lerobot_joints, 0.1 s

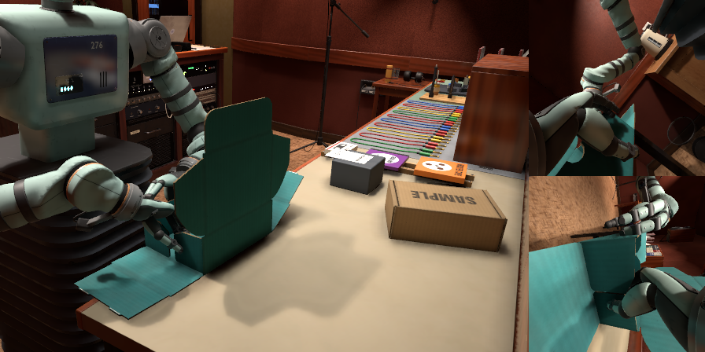R joints 20 42 -30 120 63 -57 -38, 446 -115 858, 62 6 -78, 1 100 8, 0, tips 12 36 104, 17 45 105, 5 44 106. L joints 21 27 -42 113 89 -49 -41, 336 -55 861, 13 -59 -80, 1 81 -59, 61, tips 12 -2 105, 18 -77 105, 4 -75 105. Torso joints 256. Base. Camera 910 -662 1278, -44 82 -36, 87 49 4
{"right_j1.pos": 19.7, "right_j2.pos": 41.5, "right_j3.pos": -30.5, "right_j4.pos": 120.0, "right_j5.pos": 62.8, "right_j6.pos": -57.4, "right_j7.pos": -37.9, "right_grip.pos": 0, "right_thumb_x.pos": 12.3, "right_thumb_y.pos": 35.5, "right_thumb_z.pos": 103.6, "right_index_x.pos": 17.3, "right_index_y.pos": 44.9, "right_index_z.pos": 104.9, "right_middle_x.pos": 5.3, "right_middle_y.pos": 44.5, "right_middle_z.pos": 105.7, "left_j1.pos": 21.1, "left_j2.pos": 26.7, "left_j3.pos": -42.0, "left_j4.pos": 112.8, "left_j5.pos": 88.8, "left_j6.pos": -48.6, "left_j7.pos": -40.7, "left_grip.pos": 76, "left_thumb_x.pos": 12.5, "left_thumb_y.pos": -2.4, "left_thumb_z.pos": 104.6, "left_index_x.pos": 17.7, "left_index_y.pos": -76.7, "left_index_z.pos": 105.5, "left_middle_x.pos": 4.1, "left_middle_y.pos": -75.5, "left_middle_z.pos": 105.3, "t1.pos": 255.6, "forward.pos": 0.0, "left.pos": 0.0, "turn_left.pos": 0.0}

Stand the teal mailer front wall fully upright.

{"right_j1.pos": 16.2, "right_j2.pos": 39.9, "right_j3.pos": -30.2, "right_j4.pos": 120.2, "right_j5.pos": 56.3, "right_j6.pos": -52.5, "right_j7.pos": -43.3, "right_grip.pos": 0, "right_thumb_x.pos": 18.8, "right_thumb_y.pos": 64.1, "right_thumb_z.pos": 87.6, "right_index_x.pos": 15.8, "right_index_y.pos": 25.8, "right_index_z.pos": 94.8, "right_middle_x.pos": 4.0, "right_middle_y.pos": 31.1, "right_middle_z.pos": 98.2, "left_j1.pos": 21.1, "left_j2.pos": 26.6, "left_j3.pos": -42.0, "left_j4.pos": 112.6, "left_j5.pos": 88.6, "left_j6.pos": -48.5, "left_j7.pos": -40.6, "left_grip.pos": 77, "left_thumb_x.pos": 12.6, "left_thumb_y.pos": -2.2, "left_thumb_z.pos": 104.6, "left_index_x.pos": 17.6, "left_index_y.pos": -76.7, "left_index_z.pos": 105.5, "left_middle_x.pos": 2.2, "left_middle_y.pos": -77.0, "left_middle_z.pos": 104.5, "t1.pos": 256.0, "forward.pos": -0.2, "left.pos": 0.0, "turn_left.pos": 0.0}
